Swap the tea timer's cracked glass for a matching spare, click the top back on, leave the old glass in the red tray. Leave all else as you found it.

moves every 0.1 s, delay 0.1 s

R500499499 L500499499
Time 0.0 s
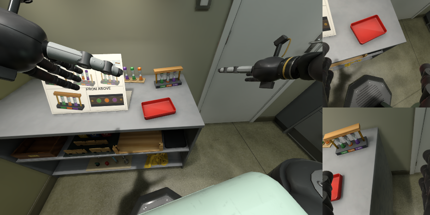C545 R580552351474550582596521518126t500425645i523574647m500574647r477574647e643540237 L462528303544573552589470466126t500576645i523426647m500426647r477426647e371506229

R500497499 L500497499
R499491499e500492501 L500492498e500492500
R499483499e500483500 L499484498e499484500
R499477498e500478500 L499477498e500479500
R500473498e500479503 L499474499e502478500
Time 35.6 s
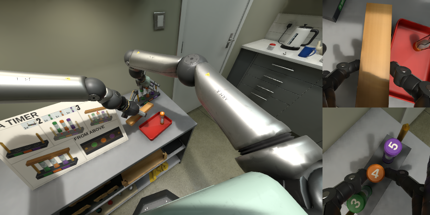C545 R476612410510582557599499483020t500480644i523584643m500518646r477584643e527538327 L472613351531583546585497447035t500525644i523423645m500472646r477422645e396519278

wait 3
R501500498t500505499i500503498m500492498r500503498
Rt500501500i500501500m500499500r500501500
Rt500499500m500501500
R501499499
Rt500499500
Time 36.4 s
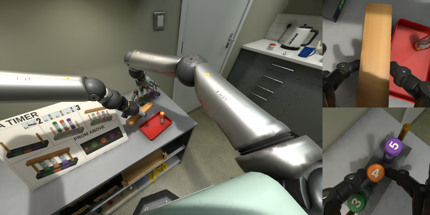C545 R475612410510582557599499483023t500479645i523583644m500519647r477583644e527538327 L472613351531583546585497447035t500525644i523423645m500472646r477422645e396519278

Rt500499500m500501500
Rt500494500i500504497m500506500r500504497
Rt500490500i500511493m500510500r500511493
Rt500493500i500511493m500508500r500511493
R501498499i500511492m500504500r500511492
R501489499t500499500i500507494r500507494 L502495507500502500500
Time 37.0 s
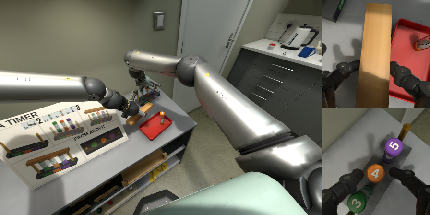C545 R475612410510582557599499483039t500471645i523593637m500528647r477593637e527538327 L472613351531583546585497447035t500525644i523423645m500472646r477422645e396519278

R501477499i500504497r500504497 L503489519499504499500
R508469507500496501500i500504497r500504497 L505483531498506499500
R517468518499491501500 L506480539499508499500e521498513
R526471527499489502500i500504496r500504496 L510480542500509499500
R532473531499488502500i500504497r500504497 L511480544501508499500
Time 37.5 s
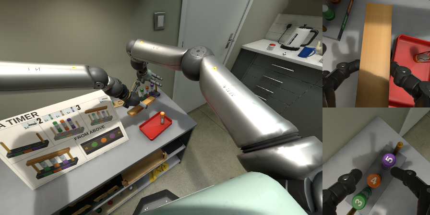C545 R479600414506582557599499490041t500470645i523599633m500529647r477599633e532532328 L475607364536584541580495440035t500525644i523423645m500472646r477422645e402518282

R536472527500491502500 L512482544503507499500
R538469521502497502500 L513483543504506499500
R537470514503502501500 L513486540505505499500
R534472509503504501500 L513489535506504499500
R528476506503505500500 L510491529506503499500
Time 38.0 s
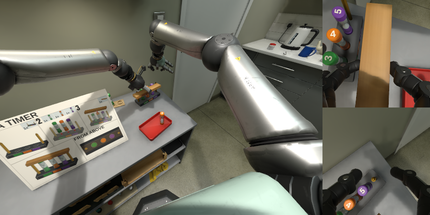C545 R497585428498582558600503500041t500470645i523602629m500529647r477602629e546525329 L481598388543581539571496429035t500525644i523423645m500472646r477422645e417522291

R521483504502504500500 L507494520505502499500
R512490502 L504496511
R504495499500501500500
hold
L498498498501499500500
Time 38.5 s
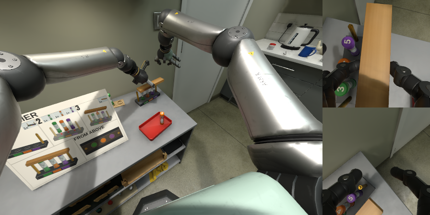C545 R507577431500580560600503495041t500470645i523602629m500529647r477602629e551522328 L485596398546578542568500427035t500525644i523423645m500472646r477422645e425526294

L499498499
hold
hold
hold
R499500498
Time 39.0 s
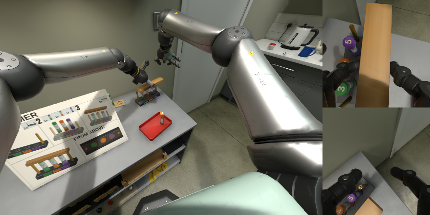C545 R507577431501580560600503495041t500470645i523602629m500529647r477602629e551522328 L485596398545578543569500427035t500525644i523423645m500472646r477422645e425526294

hold
hold
L491501509
L482505519
L479509523499501500500
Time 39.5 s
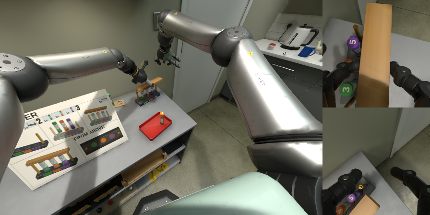C545 R507577431501580560600503495041t500470645i523602629m500529647r477602629e551522328 L482596402545578543569500427035t500525644i523423645m500472646r477423645e426527295

L481512522
L488514513
L496514503
L499508499
L499501498
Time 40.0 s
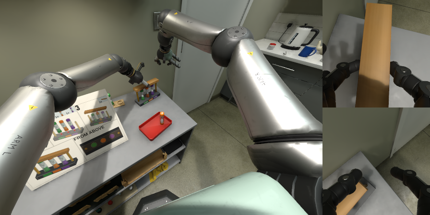C545 R507577431500580560600503495041t500470645i523602629m500529647r477602629e551522328 L476604410546578542568499427035t500525644i523423645m500472646r477423645e434538299

hold
hold
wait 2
L499498496
hold
hold
